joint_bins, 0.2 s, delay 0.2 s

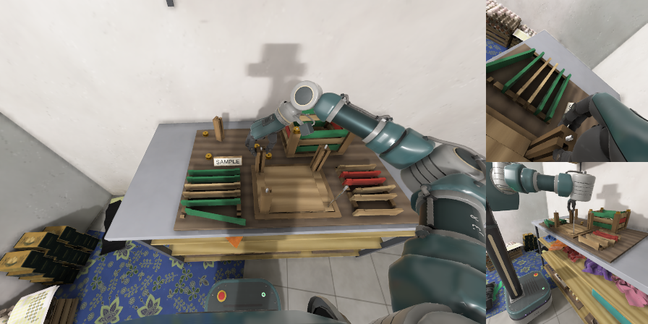R joints 78 48 -73 98 107 -70 -44, 514 -90 943, 2 3 -100, 0 100 3, 23, tips 15 26 124, 24 64 126, 7 65 125, -10 42 56, -22 41 51. Torso joints 638. Base. Camera 130 -29 1356, 63 0 -77, -2 -100 -2

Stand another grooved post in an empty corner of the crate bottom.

128 128 128 128 128 128 128 67 127 115 131 129 135 130 128 133 129 128 128 128 128 128 128 128 128 128 128
